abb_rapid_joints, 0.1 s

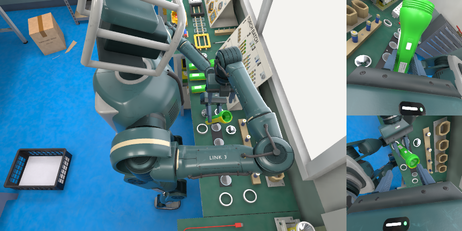R joints 95 8 -81 111 -82 97 -161, 304 38 314, -1 -1 -100, 100 -8 -1, 66. L joints 22 56 -59 117 113 -38 -56, 302 50 140, -4 -93 -38, -93 -10 34, 38. Torso joints 460. Base. Camera 147 -432 1007, -3 52 -86, 100 -5 -7
T_ROB_R: MoveAbsJ [94.6,8.2,-81.3,111.4,-81.9,97.3,-161.0], vmax, fine, tool0;
T_ROB_R: g_MoveTo 65.5;
T_ROB_L: MoveAbsJ [22.3,55.7,-59.4,117.1,113.5,-37.7,-55.9], vmax, fine, tool0;
T_ROB_L: g_MoveTo 38.0;
Set_torso [460.0];
Set_base [0.0,0.0,0.0];

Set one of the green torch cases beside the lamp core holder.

T_ROB_L: MoveAbsJ [14.5,50.9,-50.5,112.9,125.5,-43.3,-80.2], vmax, fine, tool0;
T_ROB_L: g_MoveTo 30.7;
Set_base [-0.1,0.1,0.0];
